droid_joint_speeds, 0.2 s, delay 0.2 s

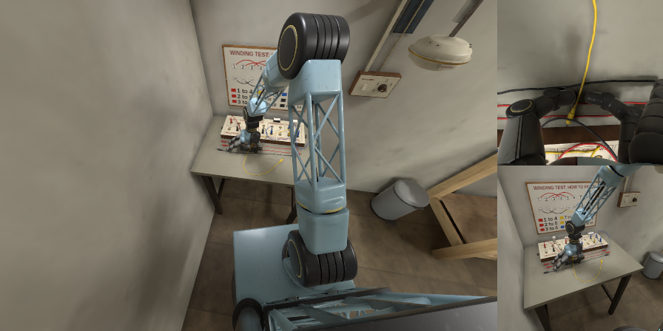R joints -1 39 10 108 -4 31 -62, 691 115 3, 2 7 -100, 28 96 7, 15, tips 0 -20 157, 30 125 157, 0 18 160, -30 125 156. Torso joints 445. Base. Camera 13 195 787, 58 -7 -81, -12 -99 0

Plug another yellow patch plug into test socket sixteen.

[0.00, 0.00, 0.00, 0.00, 0.00, 0.00, 0.00, 0.91, 0.000, 0.000, 0.000, 0.000, -0.013, 0.011, 0.000, -0.017, -0.007, 0.000, -0.015, 0.012, -0.001, 0.000, 0.000, 0.00]
